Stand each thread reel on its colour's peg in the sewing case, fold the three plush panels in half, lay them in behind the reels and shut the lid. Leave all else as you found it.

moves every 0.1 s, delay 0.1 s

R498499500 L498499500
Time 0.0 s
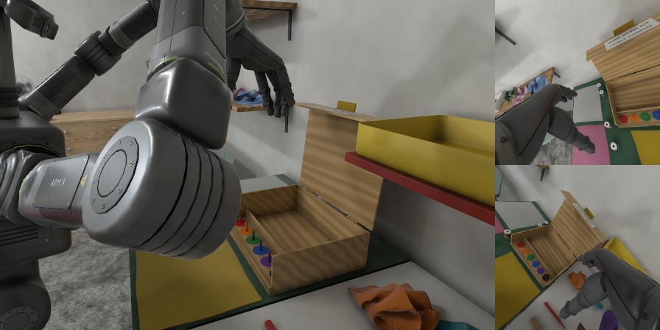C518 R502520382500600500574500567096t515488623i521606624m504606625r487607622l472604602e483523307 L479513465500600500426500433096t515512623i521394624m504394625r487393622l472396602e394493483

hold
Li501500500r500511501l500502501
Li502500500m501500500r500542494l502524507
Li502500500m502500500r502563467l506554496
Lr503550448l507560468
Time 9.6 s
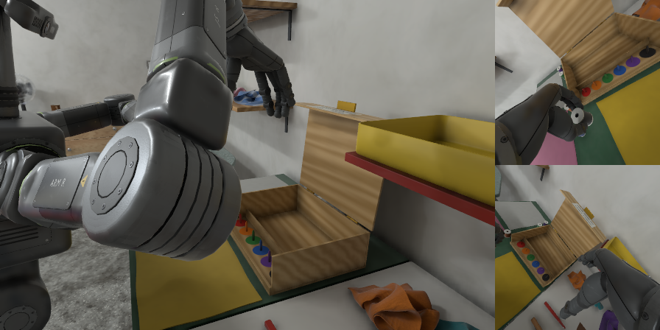C518 R502520382500600500574500567096t515488623i521606624m504606625r487607622l472604602e483523307 L466585448499600500410499457024t516475624i524436625m506435625r490457556l478458551e398535503

hold
hold
Lm500507497
B500500499
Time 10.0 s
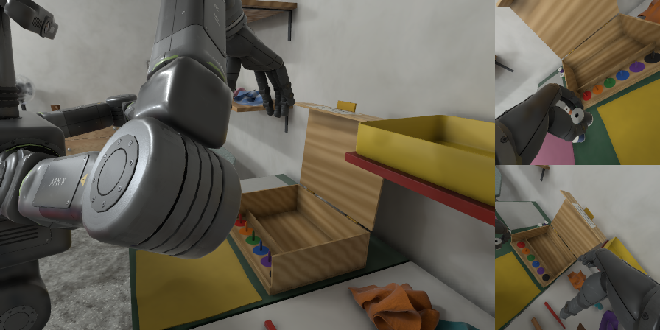C518 R502520382500600500574500567096t515488623i521606624m504606625r487607622l472604602e483523308 L469585448499600500411499455024t516475624i524436625m506435625r490457556l478458551e400536502

B500500491
L499499500 B500500476
B500500459
B500500445
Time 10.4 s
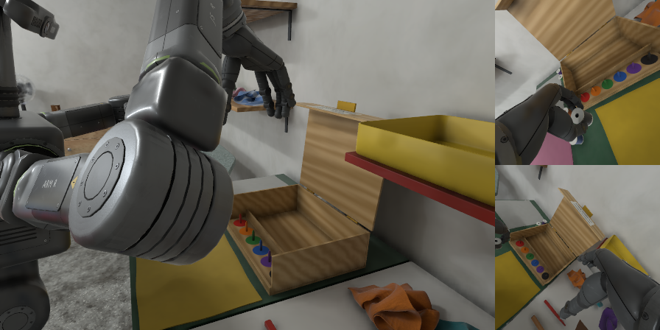C518 R502520380500600500575500566096t515488623i521606624m504606625r487607622l472604602e481523304 L470585446499600500410499457024t516475624i524436625m506435625r490457556l478458551e403536501

B500500436
B500500431
B500500433
L499499501 B500500440
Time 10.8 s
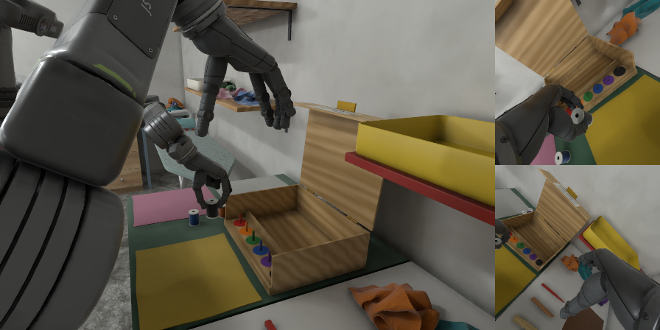C518 R497520356500600500586500550096t515488623i521606624m504606625r487607622l472604602e463523287 L479585427499600500403499475024t516475624i524436625m506435625r490457556l478458551e423536494

B500500453
B500500468
B500500485
hold
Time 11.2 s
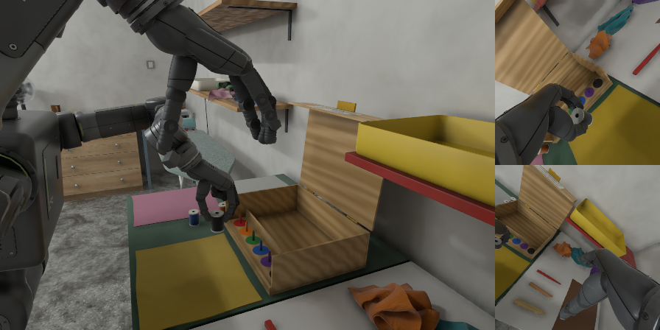C518 R491520339500600500593500537096t515488623i521606624m504606625r487607622l472604602e447523275 L483585412499600500401499489024t516475624i524436625m506435625r490457556l478458551e437536486

hold
hold
hold
hold
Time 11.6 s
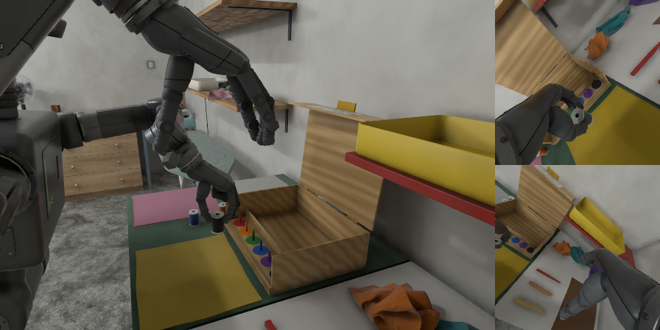C518 R490520338500600500593500537096t515488623i521606624m504606625r487607622l472604602e447523275 L483585411499600500401499489024t516475624i524436625m506435625r490457556l478458551e437536486

L508499498500499500500
L518499495500498500500
L528500492500496500500
L532501490500495499500
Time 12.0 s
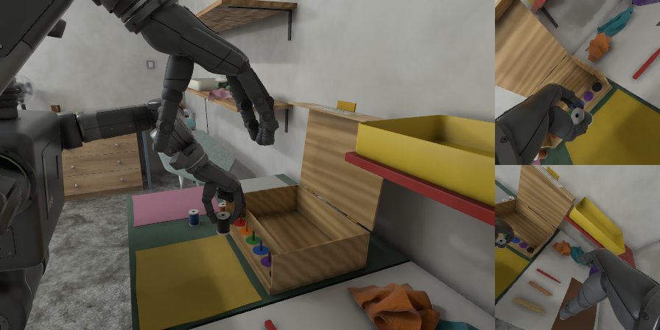C518 R490520338500600500593500537096t515488623i521606624m504606625r487607622l472604602e447523275 L488585410499600500401499488024t516475624i524436625m506435625r490457556l478458551e439536484

L533503490500495499500
L532504491500495499500
L530504492500495499500
L528505493500495499500
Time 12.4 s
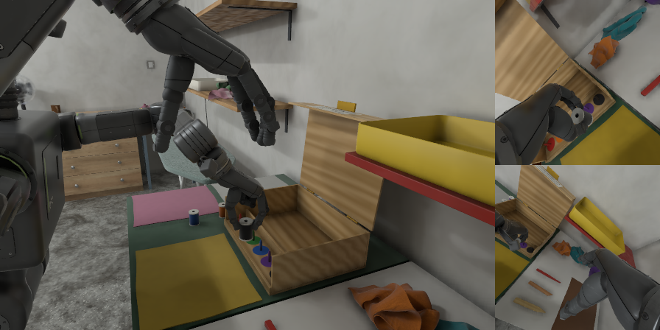C518 R491520338500600500593500537096t515488623i521606624m504606625r487607622l472604602e447523275 L502587405499600500402499480024t516475624i524436625m506435625r490457556l478458551e443538474

L527506493500496499500e508502475
L525509494500496499500
L523514494500496499500
L520520496500497499500
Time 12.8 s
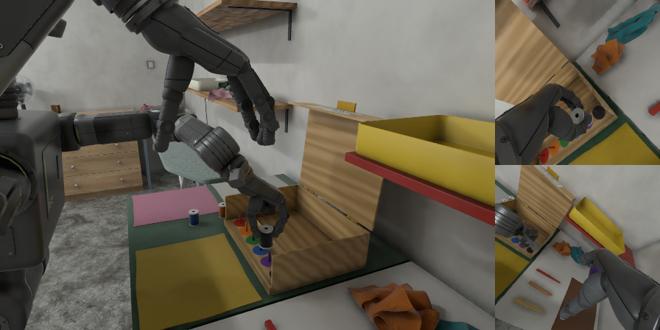C518 R490520338500600500593500537096t515488623i521606624m504606625r487607622l472604602e447523275 L513590402500600500403500474024t516475624i524436625m506435625r490457556l478458551e446539465

L516520497500498498500
L510515498
L504508500500499499500
L500502500
